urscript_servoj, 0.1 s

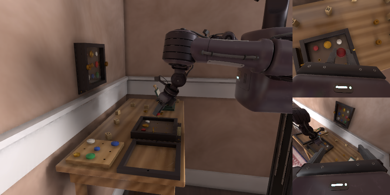R joints 120 137 -73 135 -63 40 -116, 334 -382 350, 80 48 -36, 59 -74 31, 110. L joints 96 0 -100 97 -70 -25 -17, 473 -127 81, 49 -19 -85, -36 -93 0, 30. Torso joints 607. Base. Camera 368 771 383, 17 -95 -25, -98 -17 0
servoj([2.0978, 2.3918, -1.2665, 2.3625, -1.0973, 0.7061, -2.0198]) # right
rq_move(0) # right
servoj([1.6814, 0.0085, -1.7499, 1.6862, -1.2293, -0.4443, -0.2923]) # left
rq_move(185) # left
set_torso([0.607])
set_base([0.000, 0.000, 0.0000])

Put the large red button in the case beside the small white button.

servoj([2.0988, 2.3919, -1.2666, 2.3643, -1.0969, 0.7060, -2.0185]) # right
servoj([1.6340, -0.0210, -1.7938, 1.6533, -1.1802, -0.4882, -0.3051]) # left
rq_move(254) # left
set_base([0.000, 0.000, -0.0002])
